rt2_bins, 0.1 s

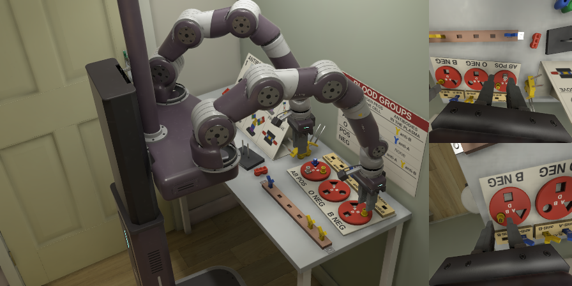R 497 -300 71, 0 0 -100, 2 100 0, 28. L 407 -57 164, 1 0 -100, 13 99 0, 28. Base. Camera -316 -1201 1164, 28 76 -58, 91 -40 -8

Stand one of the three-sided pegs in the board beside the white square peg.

0 117 128 141 128 128 128 178 128 128 128 128 128 128 178 128 128 128
